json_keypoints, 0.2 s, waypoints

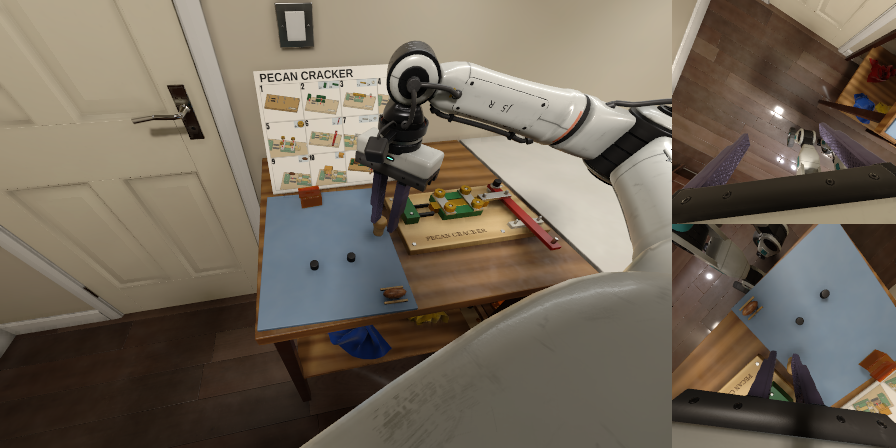R 400 -298 91, 0 -1 -100, 94 33 0, 28. L 347 349 190, 0 0 -100, 33 -94 0, 128. Base. Head -29 46. Camera 140 -40 445, 61 -34 -72, -49 -87 0
{"right": {"points": [400.2, -297.1, 211.5, 377.4, -305.6, 91.5, 422.5, -289.9, 91.4]}, "left": {"points": [346.6, 349.3, 310.5, 371.6, 279.5, 190.6, 322.1, 419.0, 190.4]}, "base": [0.0, 0.0, 0.000], "head": [-0.515, 0.801]}

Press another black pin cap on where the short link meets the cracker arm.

{"right": {"points": [400.4, -253.0, 204.5, 377.5, -260.9, 84.5, 422.6, -245.2, 84.4]}, "left": {"points": [346.7, 349.6, 310.3, 371.7, 279.6, 190.4, 322.2, 419.1, 190.1]}}
